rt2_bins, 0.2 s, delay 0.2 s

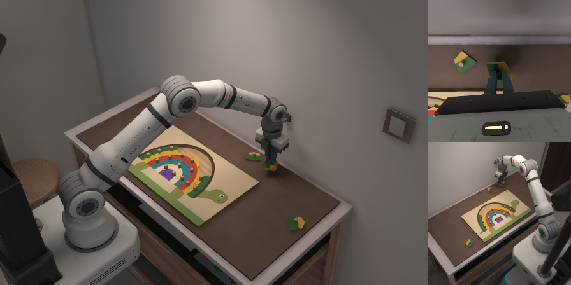R 704 -170 870, 0 -1 -100, 8 -100 1, 11. Base. Camera -346 -1012 2068, 52 57 -64, 72 -70 -3

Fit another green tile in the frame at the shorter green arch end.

0 114 142 128 128 128 69 254 128 128 128
